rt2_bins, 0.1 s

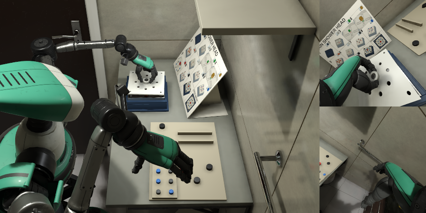R 439 -271 485, 0 0 -100, 100 0 0, 96, tips 15 -12 123, 21 106 124, 4 106 125, -13 107 122, -28 104 102. L 383 517 110, 1 0 -100, -100 -1 -1, 25, tips 15 -26 124, 23 -65 125, 6 -67 125, -10 -43 56, -22 -42 51. Base. Camera 427 -762 1154, 1 72 -69, 100 -1 1

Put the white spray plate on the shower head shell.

0 128 128 128 128 128 128 0 128 128 128 128 128 128 128 128 128 128 128 128 128 128 128 128 128 128 129 129 131 228 128 128 128 128 128 128 128 128 128 128 128 128 128 128 128 128 128 128
